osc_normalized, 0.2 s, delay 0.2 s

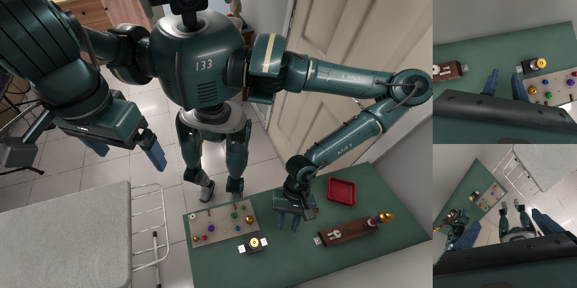R 415 25 1321, 0 0 -100, 0 -100 0, 110. L 360 364 946, 50 6 -86, 10 -99 -1, 29. Base. Camera 538 243 1609, -52 -22 -82, -29 96 -8

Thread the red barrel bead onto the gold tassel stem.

[0.000, 0.000, 0.000, 0.000, 0.000, 0.000, -1.00, 0.102, -0.276, -0.002, -0.006, -0.008, -0.217, 0.48, 0.000, 0.000, 0.000]
